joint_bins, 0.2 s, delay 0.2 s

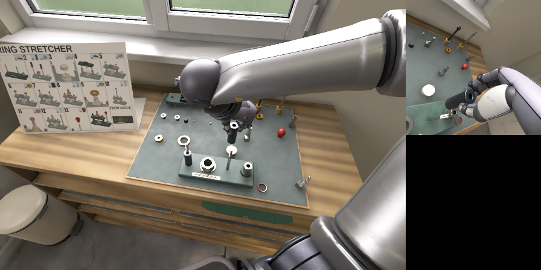R joints 163 38 36 128 108 95 -44, 375 -202 1002, 1 -1 -100, 20 -98 1, 14, tips 12 24 104, 21 52 106, 6 50 105, -9 36 47. Torso joints 682. Base. Head -20 51. Camera 121 -28 1348, 59 -21 -78, -34 -94 0

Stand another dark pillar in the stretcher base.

128 128 128 129 128 128 129 0 128 128 128 128 128 128 128 128 128 128 128 128 128 128 128 128 128 128
